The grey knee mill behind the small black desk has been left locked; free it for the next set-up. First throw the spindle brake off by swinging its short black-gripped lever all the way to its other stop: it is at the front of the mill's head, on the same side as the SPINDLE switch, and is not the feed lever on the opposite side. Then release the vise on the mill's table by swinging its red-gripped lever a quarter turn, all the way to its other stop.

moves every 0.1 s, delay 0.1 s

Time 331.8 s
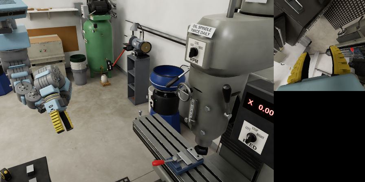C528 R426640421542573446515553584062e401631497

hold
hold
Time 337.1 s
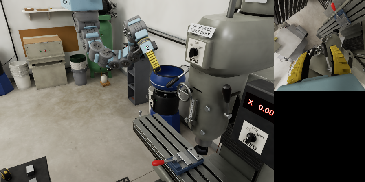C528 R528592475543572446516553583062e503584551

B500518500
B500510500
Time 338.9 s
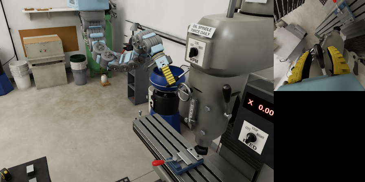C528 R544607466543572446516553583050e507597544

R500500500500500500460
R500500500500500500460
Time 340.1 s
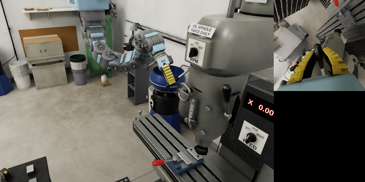C528 R544607466536574443511557581018e509596545

R490479491490500516500e509488505
R491478492489500516500e509487507
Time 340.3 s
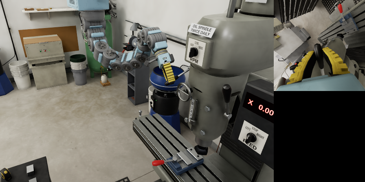C528 R542604465528574439503563578018e511595544

R492477492489500516500e510490505
R494476493489500516500e511492504
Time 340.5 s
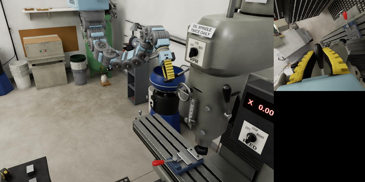C528 R541600464519572434495568573018e513592546

R496476494489500516500
R497477494490500515500
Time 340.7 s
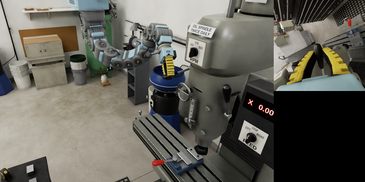C528 R540596464510569429486572568018e516590547

R498478495491499514500
R499479495492498512500
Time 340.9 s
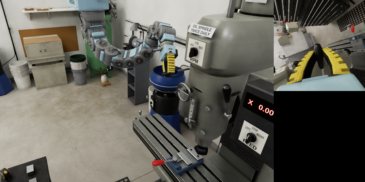C528 R539593463502566425477574564018e518590548

R500482495494498509500
R501485494496498507500
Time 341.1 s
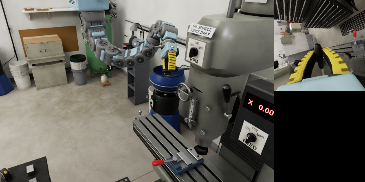C528 R539590463497563422470574560019e520589549

R501489494497498504500
hold
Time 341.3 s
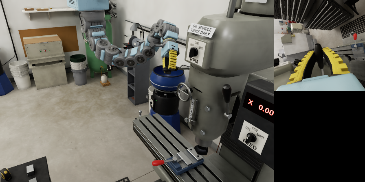C528 R539589463495562421466573559019e521588549

hold
R501495497498499501535
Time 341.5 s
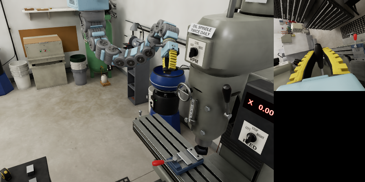C528 R539589463496561421466573559019e521588549

R501498500
R500498504
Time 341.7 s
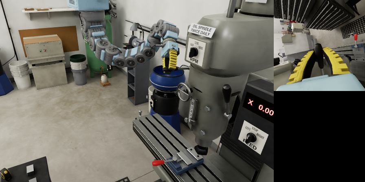C528 R539588463496561421466574558027e521589550

R501498510
R502492518500500500500
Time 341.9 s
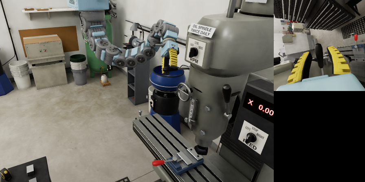C528 R539588465496560420465574558051e521589551

R501490526501501500511
R499501535503502501500
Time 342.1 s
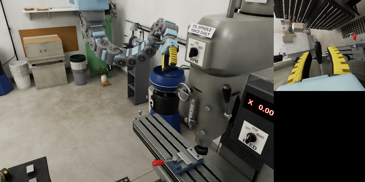C528 R539586469496560420466574558055e522588554

R496515539505504503500
R495532532506506503500
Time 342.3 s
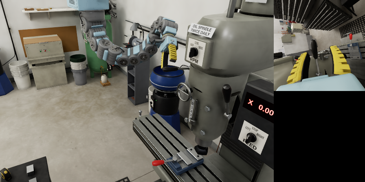C528 R539587477494562422466572560063e524587561

R494542520506506503500
R493548511506505503500
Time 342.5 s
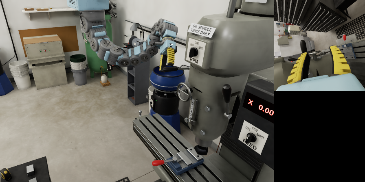C528 R538595483490565425467569565063e525591567

R493549505506505502500
R494549501506505502500
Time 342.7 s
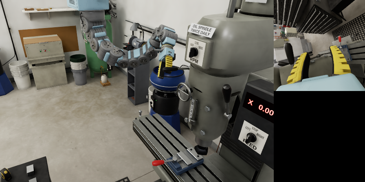C528 R536606485486568428468565569063e525597570

R494550499506504502500
R493549496505504502500
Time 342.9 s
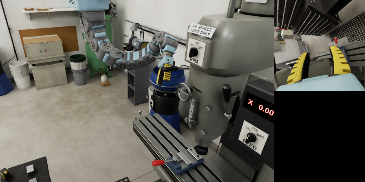C528 R535617485482571432470562573063e524603569

R493548493505504502500
R493548491505503501500
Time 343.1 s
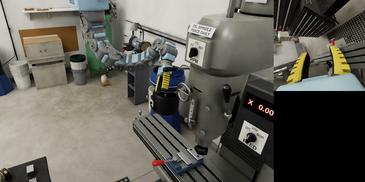C528 R533628484478573435471559576063e522609568

R494546490504503501500
R495538491503502501500
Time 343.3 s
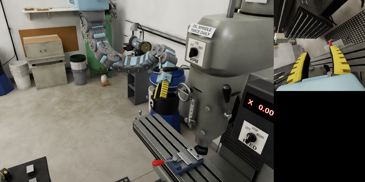C528 R532639482476575438472556578063e520615565

R497528493503501500500
R498515496
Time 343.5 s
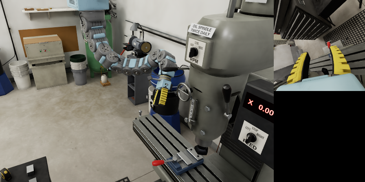C528 R531647480474576440473554580063e518620562

R499504499
hold
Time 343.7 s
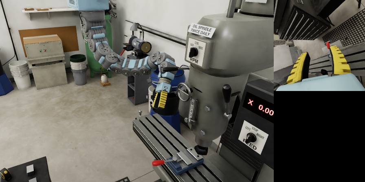C528 R531649479474576441474553581063e517621561

hold
hold
R500503500
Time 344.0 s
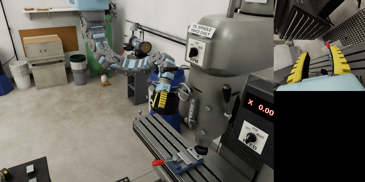C528 R531649479474577441474553581063e517621561

R500507500e499505500
R500513500e500510500
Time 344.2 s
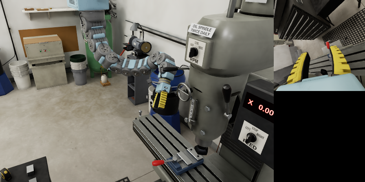C528 R531650479474577441474553581063e517621561

R499517500e501518500
R500521500e500519501
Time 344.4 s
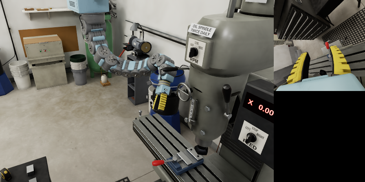C528 R531654479474577441474553581063e517624561

R500518500e499515501
R501519501e499514499
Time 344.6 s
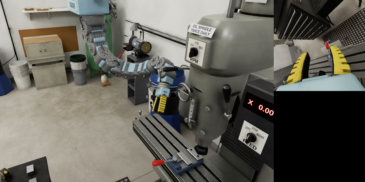C528 R530657479475576440473554580063e517628561

R502525501e500519498
R500524501e500522499
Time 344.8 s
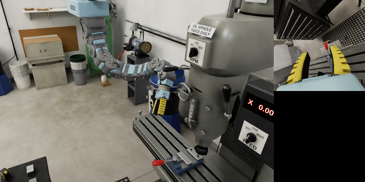C528 R530662479474577441474553581063e517631561

R500522500500500500500e500522500
R500521500e501522499
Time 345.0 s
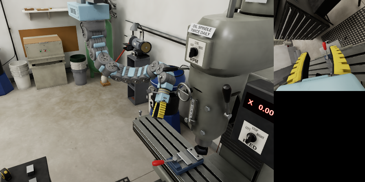C528 R530667479474577441474553581063e517636561

R501521500e501521499
R501521500e500521500
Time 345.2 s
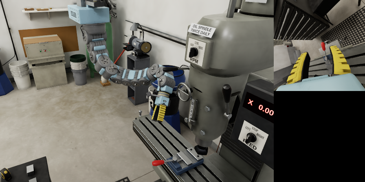C528 R531671479474577441474553581063e517641561

R500520500e500520499
R500520500e500520500
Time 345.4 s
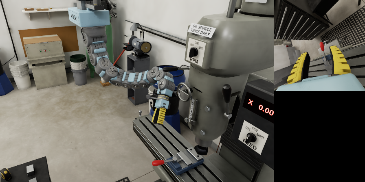C528 R531676479474577441474553581063e517646561

R500522500e500522500
R500522500e500523500
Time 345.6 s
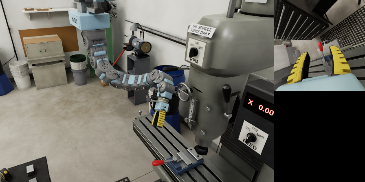C528 R531681479474577441474553581063e517650561

R500521500e500522500
R500522500e500523500
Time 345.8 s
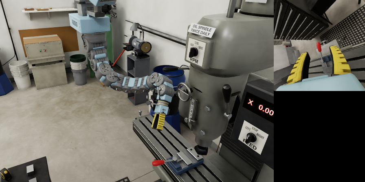C528 R531686479474577441474553581063e517655561

R500522500e500523500
R500522500e500523500
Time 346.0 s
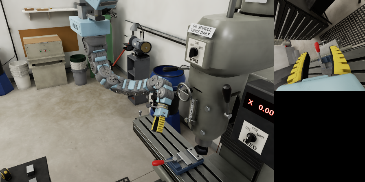C528 R531691479474577441474553581063e517660561

R500521500e500521500
R500519501e499517500
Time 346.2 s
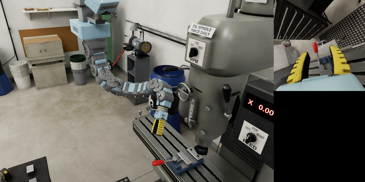C528 R531696479474577441474553581063e517665561

R500514500e501516500
R500509500
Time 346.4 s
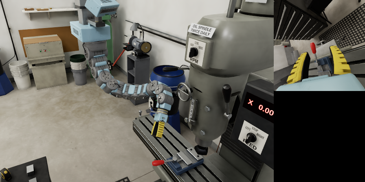C528 R531700479474577441474553581063e517669561

R500504500e500505500
hold
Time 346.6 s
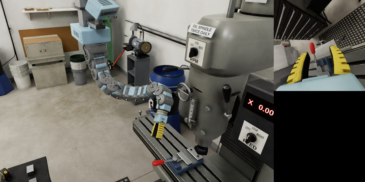C528 R531701479474577441474553581063e517672561

Re501501499
hold
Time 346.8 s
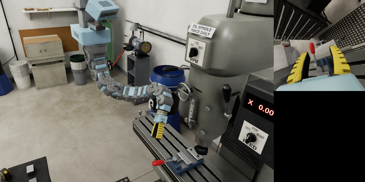C528 R531701479474577441474553581063e517672561

hold
R502508488500500500497
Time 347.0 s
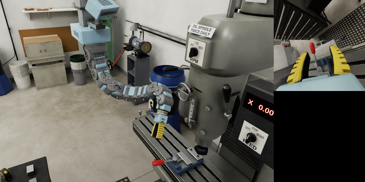C528 R531701479474577441474553581063e517672561

R506513474
R506517463
